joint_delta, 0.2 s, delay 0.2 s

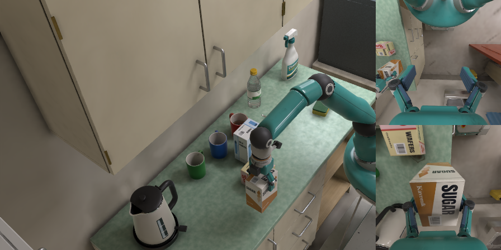R joints 10 27 73 -20 77 -6, 525 -366 210, 0 0 -100, 0 100 0, 70. L joints -56 23 60 -12 114 53, 305 -21 456, 0 0 -100, 0 100 0, 96. Torso joints 519. Camera 1307 178 1488, -47 -53 -71, -65 75 -12

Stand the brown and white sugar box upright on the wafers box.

R574392576506505420490 L500498504500498500500
